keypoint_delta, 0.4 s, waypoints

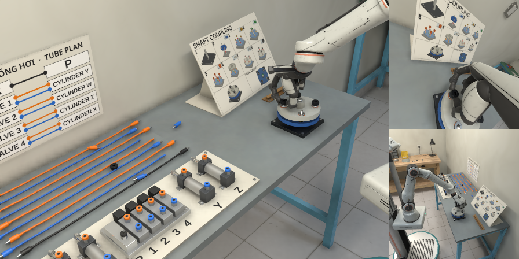R 288 799 1326, 0 100 0, -11 0 99, 2, tips 11 49 155, 39 80 155, 9 64 97, -14 59 87, -31 58 78. Base. Camera 880, -2 56 83, 100 4 0

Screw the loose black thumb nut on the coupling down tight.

R500500500499501505500501496t511503498i492497498m500500500r500500501l500500500 B500500500
